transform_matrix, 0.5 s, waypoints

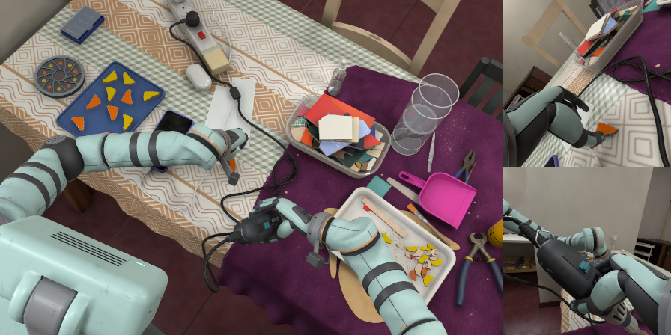R 452 -34 161, -56 47 -69, 44 87 23, 27, tips 12 14 105, 18 57 107, 2 52 106. L 592 134 37, 0 1 -100, -100 -8 0, 25, tips 13 -15 104, 13 -70 105, 5 -36 62. Base. Camera 126 -202 1155, 38 23 -90, 63 -77 7
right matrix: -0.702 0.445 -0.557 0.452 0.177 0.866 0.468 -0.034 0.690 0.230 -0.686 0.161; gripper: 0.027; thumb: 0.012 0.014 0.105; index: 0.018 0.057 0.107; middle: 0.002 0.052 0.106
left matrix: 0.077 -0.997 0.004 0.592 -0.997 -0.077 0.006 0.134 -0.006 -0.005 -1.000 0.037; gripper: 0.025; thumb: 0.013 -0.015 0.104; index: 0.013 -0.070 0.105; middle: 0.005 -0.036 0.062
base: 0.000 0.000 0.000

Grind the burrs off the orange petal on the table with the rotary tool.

right matrix: -0.702 0.444 -0.556 0.453 0.179 0.866 0.467 -0.034 0.689 0.228 -0.688 0.162; gripper: 0.012; thumb: 0.015 0.029 0.104; index: 0.017 0.046 0.104; middle: 0.003 0.048 0.104
left matrix: -0.006 -1.000 0.000 0.588 -1.000 0.006 -0.001 0.136 0.001 0.000 -1.000 0.036; gripper: 0.011; thumb: 0.013 -0.022 0.104; index: 0.013 -0.058 0.105
